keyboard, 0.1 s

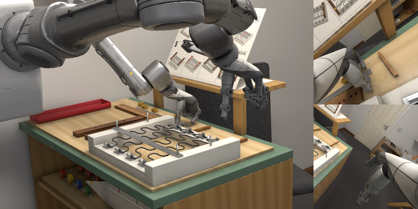R 186 357 1217, 0 100 0, 82 0 57, 104, tips 9 -10 133, 26 112 135, 7 113 135, -11 43 72. L 82 571 1792, 2 100 1, -81 2 -59, 17, tips 16 -28 122, 18 -74 124, 7 -47 80, -11 -43 71. Base. Camera 592, -1 26 96, 100 5 0

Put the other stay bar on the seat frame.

L> f1 x1
